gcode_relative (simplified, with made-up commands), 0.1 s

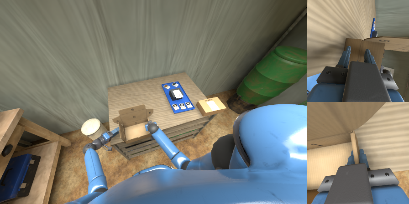R 505 -108 827, 57 1 -82, 1 -100 0, 13. L 505 161 883, 53 -76 -39, 1 -45 89, 44. Base. Head -17 52. Camera 101 -22 1691, 59 -18 -79, -29 -96 0

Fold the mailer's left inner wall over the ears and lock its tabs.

T1 G91 G1 X0.0 Y0.0 Z0.0 A0.0 B0.0 C0.0 S0.0
T2 G91 G1 X-0.4 Y-10.3 Z0.2 A3.3 B0.1 C-0.4 S44.4
